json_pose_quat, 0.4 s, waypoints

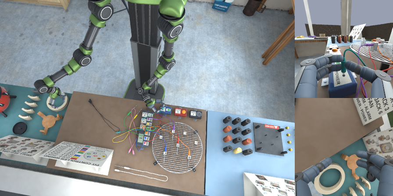R 612 -471 1016, 40 16 -90, 90 -21 37, 55, tips 0 -36 134, 12 36 135, -12 36 135. L 340 311 925, 9 100 -2, 99 -9 -9, 3, tips 0 10 126, 12 -10 130, -12 -11 130. Base. Camera 915 372 2389, -39 -14 -91, -33 94 0
{"right": {"position": [0.612, -0.471, 1.016], "rotation": [0.070, 0.750, 0.623, 0.211], "gripper": 0.055, "thumb": [0.000, -0.036, 0.134], "index": [0.012, 0.036, 0.135], "middle": [-0.012, 0.036, 0.135]}, "left": {"position": [0.340, 0.311, 0.925], "rotation": [0.496, -0.546, -0.459, -0.496], "gripper": 0.003, "thumb": [0.000, 0.010, 0.126], "index": [0.012, -0.010, 0.130], "middle": [-0.012, -0.011, 0.130]}, "base": [0.000, 0.000, 0.000]}

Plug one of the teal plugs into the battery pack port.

{"right": {"rotation": [0.071, 0.750, 0.623, 0.210], "gripper": 0.056, "thumb": [0.000, -0.037, 0.134], "index": [0.012, 0.035, 0.135]}, "left": {"position": [0.341, 0.312, 0.918], "rotation": [0.494, -0.546, -0.460, -0.496], "gripper": 0.000, "thumb": [0.000, 0.001, 0.121], "index": [0.012, -0.002, 0.125], "middle": [-0.012, -0.001, 0.124]}}
